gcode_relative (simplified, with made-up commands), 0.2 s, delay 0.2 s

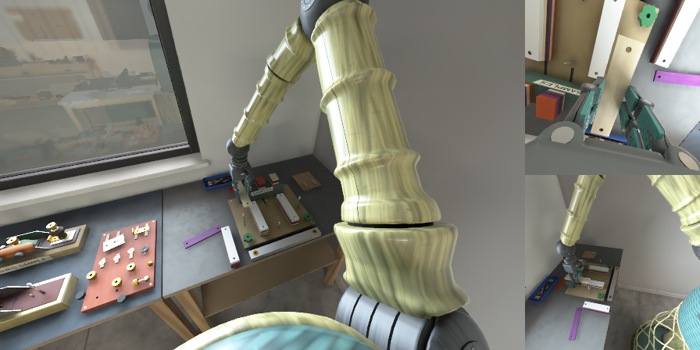R 702 -321 145, 0 0 -100, 19 98 0, 35. Base. Camera 122 -48 758, 65 -43 -63, -55 -83 0

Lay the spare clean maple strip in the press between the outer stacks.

G91 G1 X-32.6 Y-31.0 Z-10.9 A0.0 B0.0 C0.0 S25.2
